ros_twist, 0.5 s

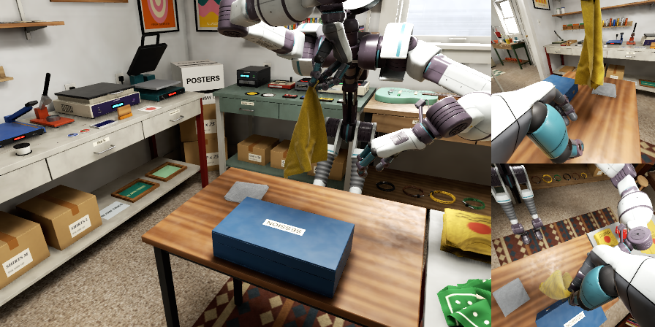R 671 24 1257, 29 -46 -84, -45 71 -54, 0, tips 16 50 154, 26 62 154, 6 65 155. L 648 210 1002, -32 -32 -89, -67 74 -3, 40, tips 22 -28 153, 30 -88 155, 6 -88 154. Base. Camera 1655 294 1456, -80 -42 -42, -45 89 -2

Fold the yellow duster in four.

right_twist: {linear: {x: 0.006, y: -0.009, z: 0.000}, angular: {x: 0.01, y: 0.01, z: -0.26}}
right_gripper: {position: 0.000}
right_thumb: {thumb_x: 0.000, thumb_y: 0.000, thumb_z: 0.000}
right_index: {index_x: 0.000, index_y: 0.000, index_z: 0.000}
right_middle: {middle_x: 0.000, middle_y: 0.000, middle_z: 0.000}
left_twist: {linear: {x: 0.007, y: -0.019, z: -0.002}, angular: {x: -0.38, y: 0.30, z: 0.45}}
left_gripper: {position: 0.040}
left_thumb: {thumb_x: 0.000, thumb_y: 0.000, thumb_z: 0.000}
left_index: {index_x: 0.000, index_y: 0.000, index_z: 0.000}
left_middle: {middle_x: 0.000, middle_y: 0.000, middle_z: 0.000}
cmd_vel: {linear: {x: 0.000, y: 0.000}, angular: {z: 0.000}}
